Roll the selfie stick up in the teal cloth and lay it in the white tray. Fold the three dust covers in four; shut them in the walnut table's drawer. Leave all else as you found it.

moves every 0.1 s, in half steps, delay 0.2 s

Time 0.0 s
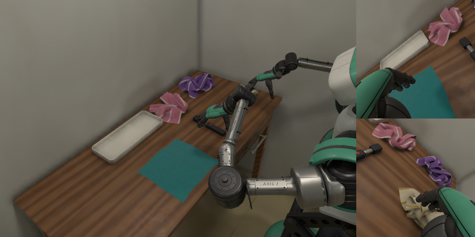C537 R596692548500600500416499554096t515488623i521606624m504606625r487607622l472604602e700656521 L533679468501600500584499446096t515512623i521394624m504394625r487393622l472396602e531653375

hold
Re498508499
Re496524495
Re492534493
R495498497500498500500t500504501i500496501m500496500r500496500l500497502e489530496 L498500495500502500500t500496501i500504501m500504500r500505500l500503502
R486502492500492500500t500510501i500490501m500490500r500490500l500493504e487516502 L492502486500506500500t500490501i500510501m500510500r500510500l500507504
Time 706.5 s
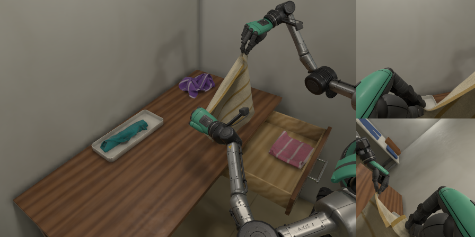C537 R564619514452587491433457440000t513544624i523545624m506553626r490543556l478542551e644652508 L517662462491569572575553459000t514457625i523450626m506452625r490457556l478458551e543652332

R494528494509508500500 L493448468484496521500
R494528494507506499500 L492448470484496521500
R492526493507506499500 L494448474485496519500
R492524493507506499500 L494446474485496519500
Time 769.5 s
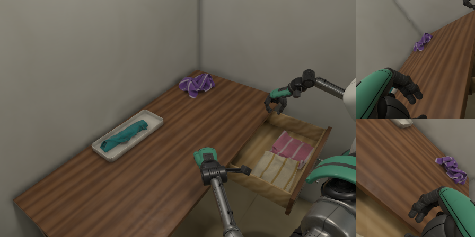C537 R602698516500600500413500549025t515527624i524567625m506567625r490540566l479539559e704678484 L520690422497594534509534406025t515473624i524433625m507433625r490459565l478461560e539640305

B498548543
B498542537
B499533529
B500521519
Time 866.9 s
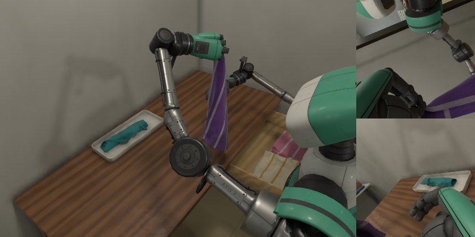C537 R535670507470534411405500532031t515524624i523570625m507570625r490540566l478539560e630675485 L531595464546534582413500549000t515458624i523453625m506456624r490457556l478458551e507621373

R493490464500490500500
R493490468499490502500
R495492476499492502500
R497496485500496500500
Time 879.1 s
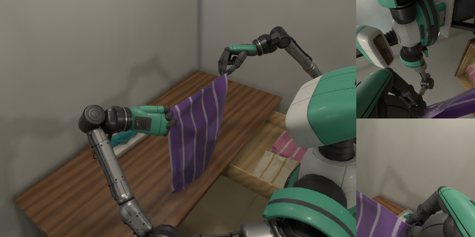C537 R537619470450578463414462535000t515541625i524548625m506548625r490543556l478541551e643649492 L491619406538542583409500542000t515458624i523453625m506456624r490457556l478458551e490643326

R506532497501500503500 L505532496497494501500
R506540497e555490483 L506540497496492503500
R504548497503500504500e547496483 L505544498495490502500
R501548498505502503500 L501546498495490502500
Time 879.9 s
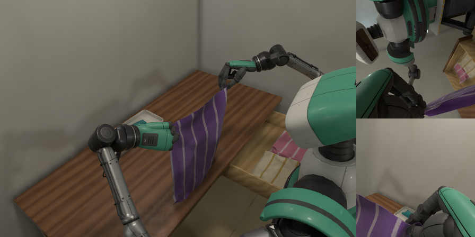C537 R537634470446578467417458535000t515541625i524548625m506548625r490543556l478541551e655652487 L491634407526547584405500530000t516458624i523452625m506456624r490457556l478458551e492650316

R468538521512510502500 L469534522495484502500
R465536522512508502500 L466534524495482502500e501500503
R463536525512508502500 L463536525493482501500e500498504
R461536524512508502500 L462534527493482501500e500502509
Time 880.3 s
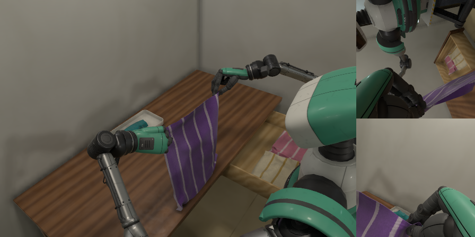C537 R530643475443579477420453537000t515541625i524548625m506548626r490543556l478541551e654653487 L484643411516551584402500518000t516458624i524452625m506456624r490457556l478458551e492652316

R461538524512508502500 L464536528493482501500e498504512
R458536525512508502500 L462534527493482501500
R458536525511510501500 L462534527493480501500
R461536524511510501500 L462534527493480501500
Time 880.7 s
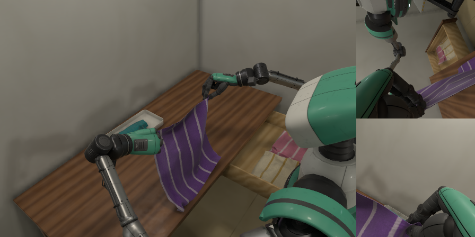C537 R522651481440579487423448536000t515541625i524548625m506547625r490543556l478541551e648659488 L475651417504556583400500505000t516457624i524452625m506456624r490457556l478458551e492652318

R462538522513508501500 L464536528493482501500
R462538522513508501500 L464536528494482499500
R462538522511508501500 L463536525494482499500
R462538522509508500500 L463538525494484499500
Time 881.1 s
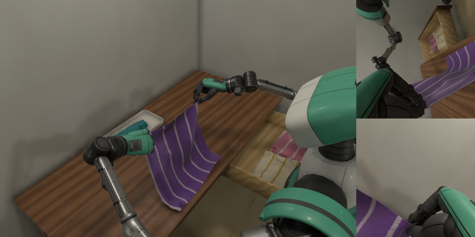C537 R512660487439580499426444536000t515541625i524548625m506546624r490543556l478541551e637669487 L466660424492561579401501490000t516457624i524452625m506456624r490457556l478458551e492653324

R462540522507508499500 L465538526494484499500
R464540523507508499500 L465538526496484500500e500498521
R465540522507506499500 L465538526496484500500
R465540522509506500500 L466538524494484499500
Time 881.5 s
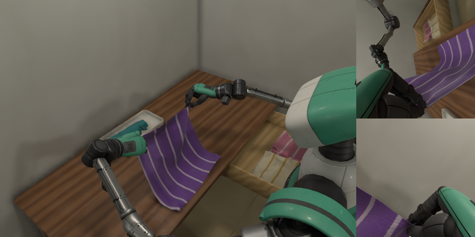C537 R504668492440580506427442537000t515541625i524548625m506546624r490543556l478541551e631674486 L459668429485564575402501479000t516457624i524452625m506456624r490457556l478458551e492654328

R464540523509508500500 L467540525494484499500
R462540522507508499500 L465538526496484500500
R463540521507508499500 L463538525496484500500
R466540520507508499500 L466538524494486499500
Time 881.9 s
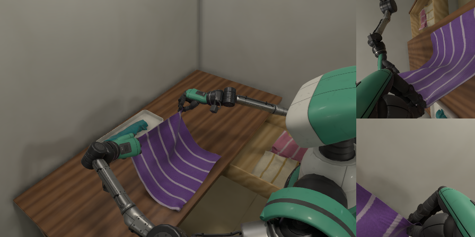C537 R495678499441579515429440538000t516541625i524548625m506545624r490543556l478541551e622680482 L450678435476568570406501467000t516457624i524451625m506456624r490457556l478458551e492654336

R471534518507506499500 L472532521494488499500
R476526514504504500500 L477526517496490500500
R485516510503504499500 L485514510500492500500
R493506505 L493506505500496500500
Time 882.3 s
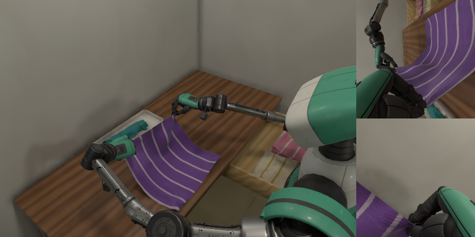C537 R489685503442579521431439538000t516541625i524548625m506545624r490543556l478541551e617683479 L444685439471571565409500459000t516457624i524451625m506456624r490457556l478458551e493654343

R497500501502500501500
L500498500500498500500
hold
L500500500
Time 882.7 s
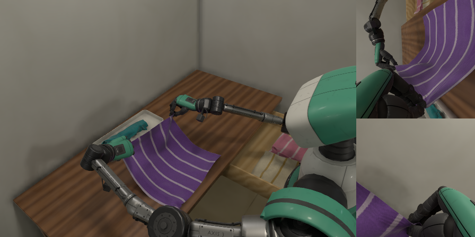C537 R487687504442579522431439538000t516541625i524548625m506545624r490543556l478541551e614684478 L442686440470571564410500457000t516457624i524451625m506456624r490457556l478458551e493654346

hold
hold
hold
R507500495 L509498496500502500500
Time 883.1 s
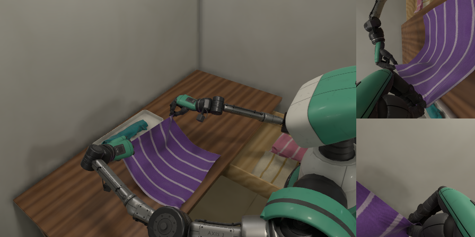C537 R488687504442579522431439538000t516541625i524548625m506545624r490543556l478541551e615684478 L442687440469571564410500456000t516457624i524451625m506456624r490457556l478458551e493654345

R515500490500502500500 L517500491498506499500
R525500484 L523500483498508499500
R531500481501502498500 L530500480498510499500
R534500480 L533500477497512498500e495504468
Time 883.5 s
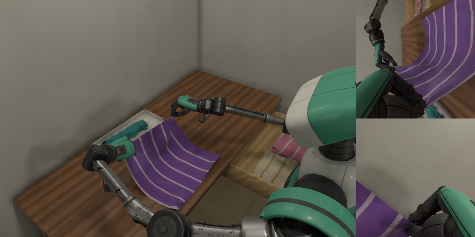C537 R491687502442579523431439539000t516541625i524548625m506545624r490543556l478541551e617685477 L445687438472571564408500460000t516457624i524451625m506456624r490457556l478458551e493655342

R535500478503500499500 L535500478497514498500
R535502478e536500502 L535502478497514498500
R535500478503502499500e534498501 L535500478498512499500
R535506478 L536504477497512498500
